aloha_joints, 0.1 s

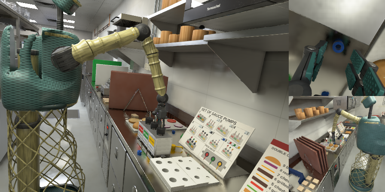R joints 120 1 -9 101 23 -20 153, 718 -315 56, 0 0 -100, 0 100 0, 49. Torso joints 834. Base. Camera -58 -1420 544, 48 86 -19, 88 -47 11
[2.087, 0.024, -0.165, 1.770, 0.401, -0.352, 2.662, 0.43, 0.834, 0.000, 0.000, 0.000]

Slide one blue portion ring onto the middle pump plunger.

[2.043, 0.031, -0.156, 1.748, 0.411, -0.326, 2.654, 0.43, 0.834, 0.000, 0.000, 0.000]
